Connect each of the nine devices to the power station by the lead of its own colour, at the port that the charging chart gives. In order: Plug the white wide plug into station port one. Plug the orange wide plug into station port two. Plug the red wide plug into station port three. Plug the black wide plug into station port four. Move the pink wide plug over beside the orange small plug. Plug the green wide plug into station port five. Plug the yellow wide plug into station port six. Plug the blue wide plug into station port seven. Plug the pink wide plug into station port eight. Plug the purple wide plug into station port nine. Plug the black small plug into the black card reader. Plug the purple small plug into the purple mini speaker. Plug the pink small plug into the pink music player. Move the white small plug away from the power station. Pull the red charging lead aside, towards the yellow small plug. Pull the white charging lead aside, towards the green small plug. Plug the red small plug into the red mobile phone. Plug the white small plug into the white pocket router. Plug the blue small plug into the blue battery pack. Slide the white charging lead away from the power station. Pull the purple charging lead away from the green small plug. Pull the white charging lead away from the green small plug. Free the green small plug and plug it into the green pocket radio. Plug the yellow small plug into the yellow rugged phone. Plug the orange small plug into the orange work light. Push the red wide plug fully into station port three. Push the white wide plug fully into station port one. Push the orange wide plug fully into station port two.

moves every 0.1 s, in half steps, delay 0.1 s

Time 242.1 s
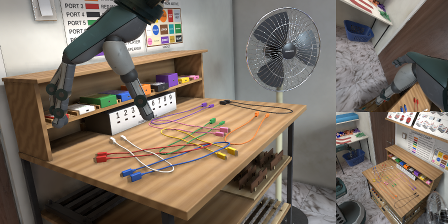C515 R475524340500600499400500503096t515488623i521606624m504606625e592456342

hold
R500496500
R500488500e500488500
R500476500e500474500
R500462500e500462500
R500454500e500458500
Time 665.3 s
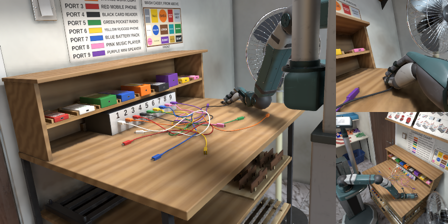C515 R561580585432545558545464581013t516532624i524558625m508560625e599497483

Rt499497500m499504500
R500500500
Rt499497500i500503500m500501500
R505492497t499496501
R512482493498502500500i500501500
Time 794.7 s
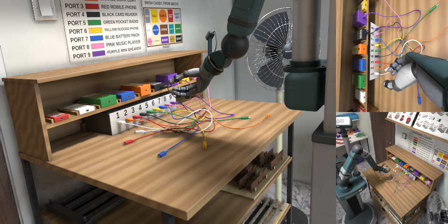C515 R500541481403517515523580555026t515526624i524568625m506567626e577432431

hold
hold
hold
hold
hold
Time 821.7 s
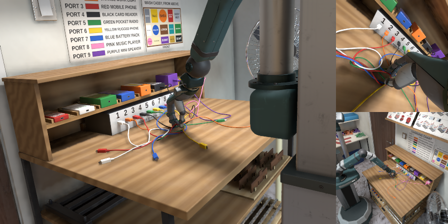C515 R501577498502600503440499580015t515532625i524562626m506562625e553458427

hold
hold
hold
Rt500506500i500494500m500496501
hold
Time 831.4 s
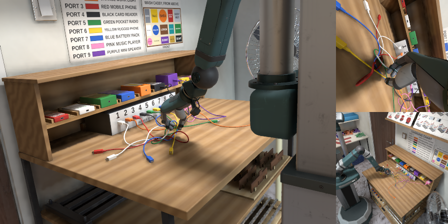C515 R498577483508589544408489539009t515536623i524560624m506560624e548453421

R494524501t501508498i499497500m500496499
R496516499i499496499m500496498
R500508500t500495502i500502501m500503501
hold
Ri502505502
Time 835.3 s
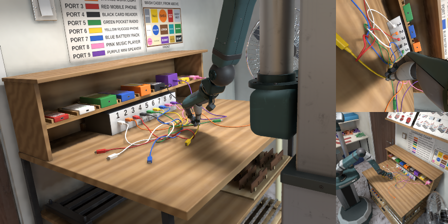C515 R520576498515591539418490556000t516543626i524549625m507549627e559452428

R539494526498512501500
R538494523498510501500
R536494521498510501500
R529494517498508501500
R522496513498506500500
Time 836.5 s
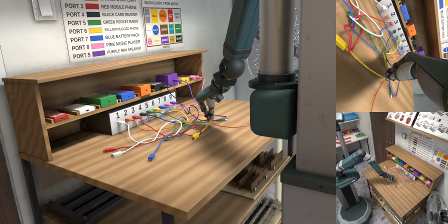C515 R531574505518592534425491565000t516543626i524549625m507549627e565451430

hold
R501492504
R504484507
R506476512500502500500
R507470516
R510472521500504500500
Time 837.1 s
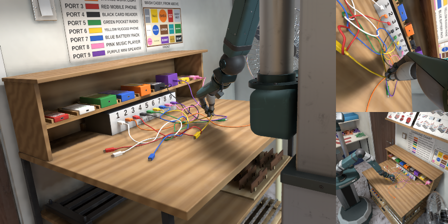C515 R532570507519592534425491566000t516543626i524549625m507549627e566450429

R513476524
R515484524500504500500
R514488526500504500500
R516492528500504500500
R516492528500504500500
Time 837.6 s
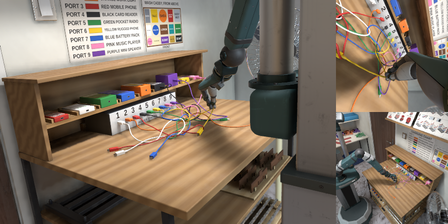C515 R535566514520592533428491569000t516543626i524549625m507549627e569448429

R515492524500504500500
R511494515
R506498508502502500500
R503500503
hold
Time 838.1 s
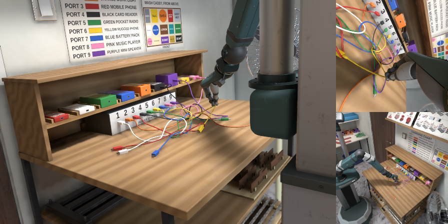C515 R538565517520592533430491570000t516543626i524549625m507549627e570449430

hold
hold
hold
hold
hold
R492498500500498500500
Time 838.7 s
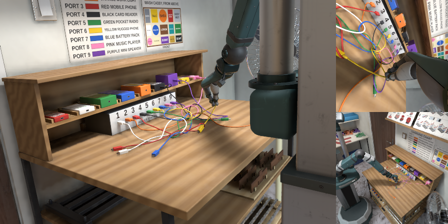C515 R538565518520592533430491570000t516543626i524549625m507549627e570449430

R484494498
R472490498500496500500
R466488498500494500500
R461488501500494500500
R462488505500494500500
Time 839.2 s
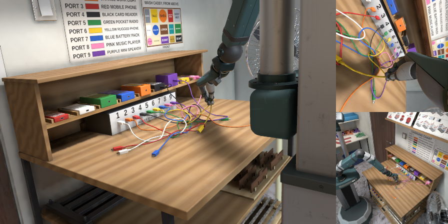C515 R533563517519592533428491568000t516543626i524549625m507549627e568449429

R465488510
R469490517500496500500
R474492525
R480492526
R494494525
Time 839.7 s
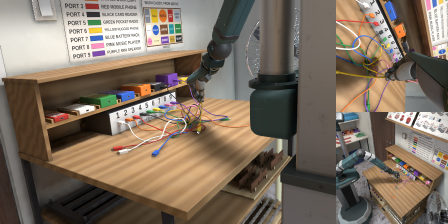C515 R524560522518592534425491565000t516543626i524549625m507549627e565452430

R506498526500502500500
R514500528500504500500
R514498528
R513500522500504500500
R511498515
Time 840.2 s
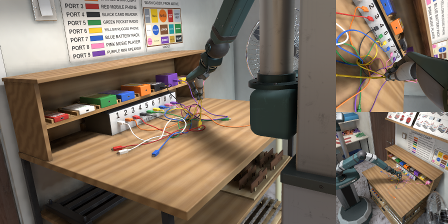C515 R525560529519592533426491567000t516543626i524549625m507549627e566455433

R506498510
hold
hold
hold
hold
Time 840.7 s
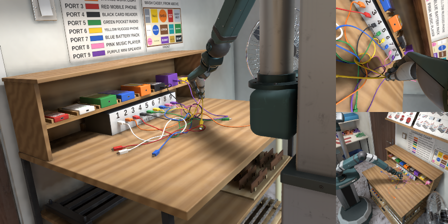C515 R526560530520592533427491568000t516543626i524549625m507549627e566456433

hold
hold
R502492492496492491500
R501482486490482479500
R503472480485470468500
R503470478479460458500
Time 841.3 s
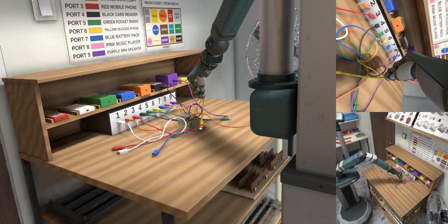C515 R527558529524592532423498564000t516543626i524549625m507549627e566455433

R505478481479454456500t500513496i498494498m498493497
R505488487481448457500t500514495i498493497m498493496
R508496494480446461500t501515495m498492496
R507498496480444462500t501516494i497493497m499492495
R509498496481444467500t501518494i497494498m500491495
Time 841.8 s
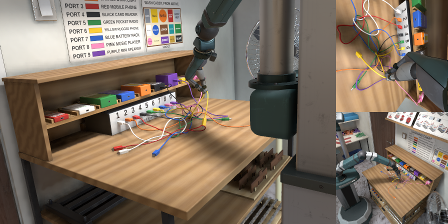C515 R529553525546583533411541519000t515544625i524546624m506549627e563458434

R509498496481442469500
R511498496482440473500
R513500499483440476500
R514502501484438480500t500500499i500503501m498502499
R516504504488436483500
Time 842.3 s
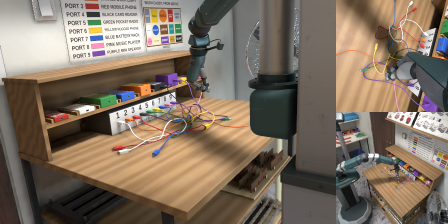C515 R531552524546577544426560471000t515543626i524548625m508549626e562465437

R515504506489434485500m498501499
R517502506487434487500t500500499
R517504506486434489500t500501499
R517506508487436493500t500502499i499499499
R518516510487438495500m500499499
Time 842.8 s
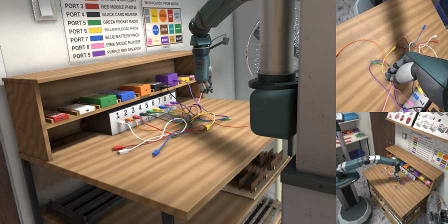C515 R535554526522579557469561427000t515542625i524551626m506551626e563473440

R522530513488440497500t500504499i499498499m500498499
R521544517490444498500
R520550513492452500500
R513550497492468500500
R508542481492482498500
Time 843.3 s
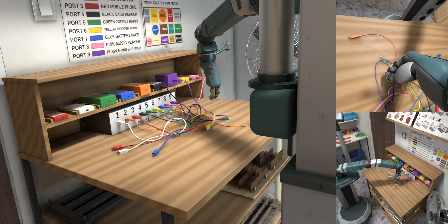C515 R539564529496584554510554416000t515543625i524551626m507551625e565485444

R504536472492492498500m499499499
R503532468492498498500t501503498
R502528472494500499500
R503520480496500499500
R501510488t501504499
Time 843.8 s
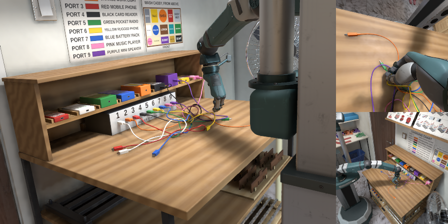C515 R540573522495587548515548414000t515543624i524551626m506551625e564483443

hold
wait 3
Ri500498499
hold
hold
R508502494506512501500m500498500
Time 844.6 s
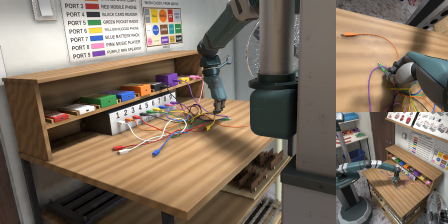C515 R540573521495588548515548414000t515543624i524551625m506551625e564483443

R516502485512528501500
R527502473520544503500t500503499
R532504467523556505500
R534506459525564508500
R531506454524564512500
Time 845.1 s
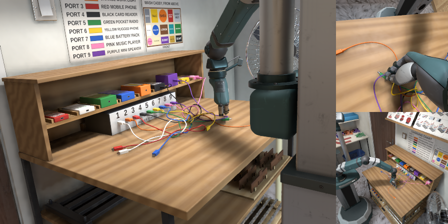C515 R547574515514578560479562424000t515543624i524551625m506550625e567464438

R526506449523564514500
R523506446521564517500
R522506448520564519500
R525506454519562523500
R532508468517560523500
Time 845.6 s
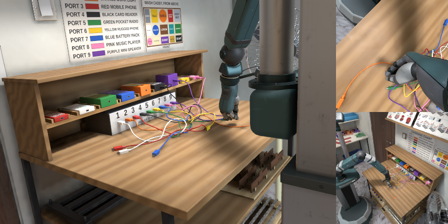C515 R555576502538571560435566463000t515543624i524551625m506550625e571450432

R537508482515556522500
R541508491515556524500
R542506495515554524500
R533504498511542521500
R525504500509530514500
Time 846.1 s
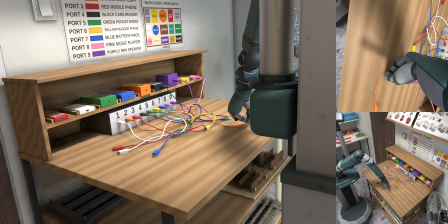C515 R565578499549573548415552508000t515543624i524551625m506550625e576447431

R515502499504516507500
R506500499501506502500
hold
hold
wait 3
R495480495500498500500t501501499i499500500m500501499
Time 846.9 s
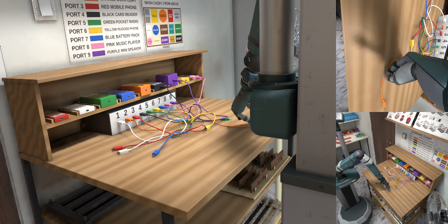C515 R567578499549574546414548515000t515543624i524551625m506550625e577447431

R488458491t500494500i500506501m501507500
R475436486501500504500t500485500i500513501m501514501
R459424482502506509500t500483500i500515500m501516501
R438430483506518520500i500512500
R424444484507530530500t500494500i500506499
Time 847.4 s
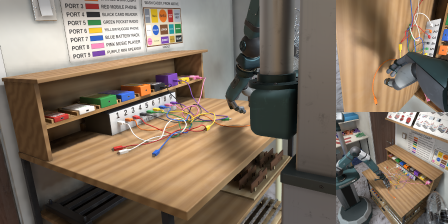C515 R560564496547575546412544518020t515529624i524563626m507564626e576439424

R411462483507536539500
R404472482506538545500t500500501
R400480479503538548500
R401484477500536551500t500501500
R402490473498534553500
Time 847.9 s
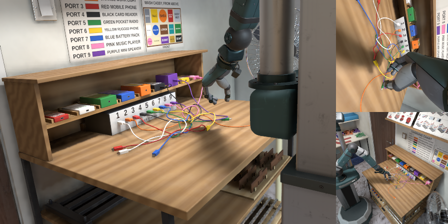C515 R533556491526590536414505551026t515526625i524567625m507568626e569433415

R402496471496532554500
R402500469493530556500
R405504468491528557500
R408510464489526557500
R408516462486524558500
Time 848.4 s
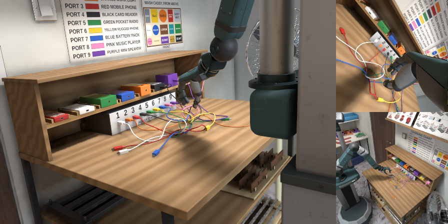C515 R508556483488596527438472573026t515527624i524567625m507568626e560437414

R410518463484522558500
R411522461482520559500
R413528459480516559500
R413534457478514559500
R417542458477510556500
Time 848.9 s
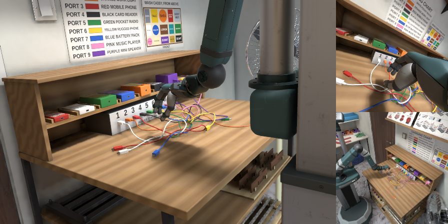C515 R483562472445582517470462587026t515527624i524567625m507568626e546450416

R423546459476508552500
R440542467480506543500
R460534476485504529500
R480520487492502517500
hold
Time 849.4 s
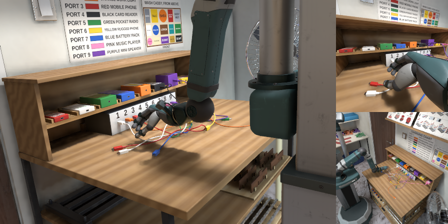C515 R469571465422562508486469594026t515527624i524567625m507568626e536465417

hold
hold
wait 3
R489504502496500501500t500504500i500496500m500495499
R479510503489502504500
R466518506482504508500t500504500i500496500
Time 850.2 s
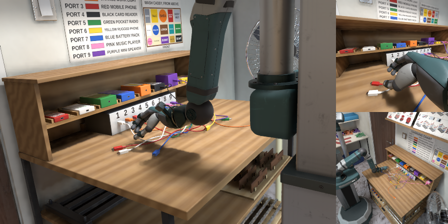C515 R468571465421561508486470594025t515527624i524567625m507567626e535466417

R455522510475506511500t500503499i499499500
R453524509473506508500t500501500i500499500
R459524509476506507500t500505499i499498500m500497500
R472520506484504507500t501510497i499495498m499495498
R485518503493502504500t500498500i500501500m500501500
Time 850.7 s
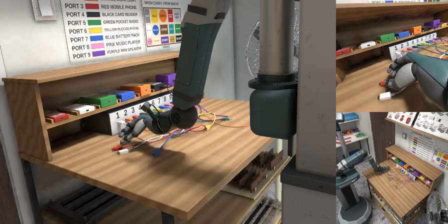C515 R456577467417555498492491599014t516533624i524562625m507562625e531474417

R496514501t499496502i501501501m500502501
R500510502t499494502
R502506499t498496502
R503506497t497495501
R504504493t495495501
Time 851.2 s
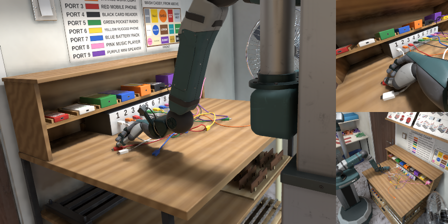C515 R455579467416554498493492599013t519535624i524562626m507563626e531476417

R504504491502498499500t494494501
R505506489508496500500t493493501
R505506489512496501500
R504504491510496500500t496498500
R502502492508496500500t499501500
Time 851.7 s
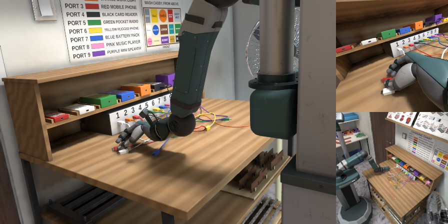C515 R456580464416554499490487599019t514529625i524562626m507563626e530477416

hold
hold
Rt499500500
hold
R502500500502500500500t500502499i499498499m500499499
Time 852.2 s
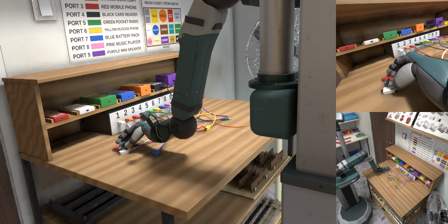C515 R456580464416554499489485598016t514531625i524562626m507563626e530477416

R502502499510498500500t500501500i500499500m500498500
R503502495520494501500t500501500i500499500
R502504492524494502500
R502506492524494502500
R501506496516496500500
